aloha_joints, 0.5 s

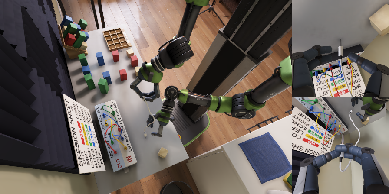R joints -35 5 141 -43 -102 -112, 473 -45 1129, 47 27 -84, -65 76 -11, 0, tips 0 -8 128, 12 -3 127, -12 12 132. L joints -51 -7 95 -69 -89 -53, 458 34 840, 64 4 -77, 38 86 36, 36, tips 0 27 129, 12 -27 131, -12 -26 131. Torso joints 673. Base. Camera 679 177 1747, -32 -32 -89, -80 60 7
[-0.890, -0.131, 1.661, -1.204, -1.546, -0.928, 0.29, 0.000, 0.027, 0.129, 0.012, -0.027, 0.131, -0.012, -0.026, 0.131, -0.610, 0.090, 2.461, -0.754, -1.779, -1.957, 0.00, 0.000, -0.008, 0.128, 0.012, -0.003, 0.127, -0.012, 0.012, 0.132, 0.673, 0.000, 0.000, 0.000]

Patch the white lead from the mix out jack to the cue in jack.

[-0.863, -0.035, 1.477, -1.294, -1.518, -0.912, 0.22, 0.000, 0.024, 0.129, 0.012, -0.024, 0.131, -0.012, -0.023, 0.131, -0.610, 0.090, 2.463, -0.754, -1.779, -1.957, 0.00, 0.000, 0.005, 0.122, 0.012, -0.010, 0.120, -0.012, -0.015, 0.105, 0.673, 0.000, 0.000, 0.000]
